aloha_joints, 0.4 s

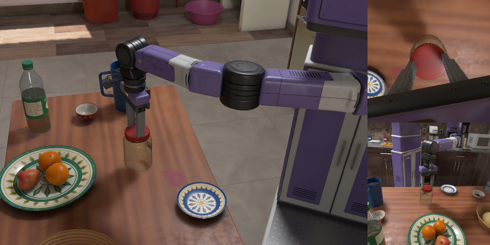R joints 64 93 97 47 83 87 110, 366 -691 149, 0 0 -100, -64 -77 0, 55. Torso joints 348. Camera 1371 -189 964, -77 -26 -58, -34 94 3
[1.110, 1.623, 1.690, 0.816, 1.455, 1.519, 1.918, 0.50, 0.348]

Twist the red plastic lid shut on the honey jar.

[1.111, 1.607, 1.695, 0.817, 1.462, 1.504, 1.939, 0.50, 0.349]
